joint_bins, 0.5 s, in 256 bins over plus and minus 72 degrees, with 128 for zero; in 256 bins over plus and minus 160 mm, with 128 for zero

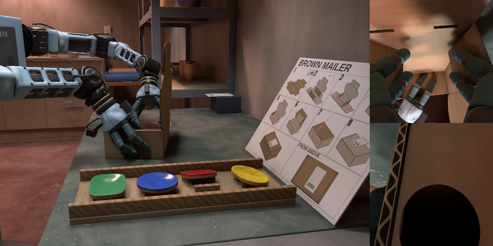R joints 74 25 -90 96 39 -68 -20, 578 -22 32, 61 11 -78, -18 98 -1, 4, tips 18 -12 126, 19 8 125, -19 8 126, -19 -10 129. L joints 84 60 -98 98 -70 46 37, 533 171 50, 24 -58 -78, 96 24 11, 55, tips 19 36 131, 19 -36 131, -19 -36 131, -19 36 131. Torso joints 583. Base. Camera 909 -804 306, -25 94 -24, 97 26 0

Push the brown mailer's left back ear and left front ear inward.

128 128 128 128 128 128 128 0 128 128 128 128 128 128 128 128 128 128 128 128 125 143 131 129 143 143 115 127 128 128 128 128 128 128 128 128 128 128 128 128 128 128 128 128
